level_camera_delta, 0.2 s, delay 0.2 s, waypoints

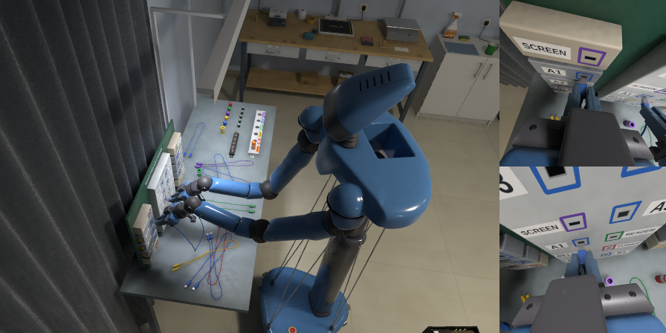R -322 1475 1212, -74 66 9, 13 0 99, 15. L -351 1415 1027, -73 68 9, 13 0 99, 15. Base. Camera 1686, 3 71 70, 100 -5 0

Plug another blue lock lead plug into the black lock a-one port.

R498501501500500499485 L498500500500500499485 B500500500
